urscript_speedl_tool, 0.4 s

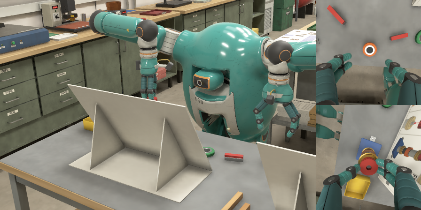R -46 477 1339, 0 100 -1, -24 -1 -97, 33, tips 0 -25 145, 12 24 146, -12 25 146. L 335 523 1143, 0 100 0, -82 0 57, 78, tips 0 48 145, 12 -47 147, -12 -47 147. Base. Camera 637, -2 35 94, 100 5 0

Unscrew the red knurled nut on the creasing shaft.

speedl(in_tool([0.000, 0.001, 0.002, 0.01, 0.02, -1.99]), a=5) # right
rq_move(219) # right
set_thumb([0.000, -0.005, 0.005]) # right
set_index([0.000, 0.005, 0.003]) # right
set_middle([0.000, 0.003, 0.001]) # right
speedl(in_tool([0.000, 0.000, 0.000, 0.00, 0.00, 0.00]), a=5) # left
rq_move(97) # left
set_thumb([0.000, 0.000, 0.000]) # left
set_index([0.000, 0.000, 0.000]) # left
set_middle([0.000, 0.000, 0.000]) # left
set_base([0.000, 0.000, 0.000])
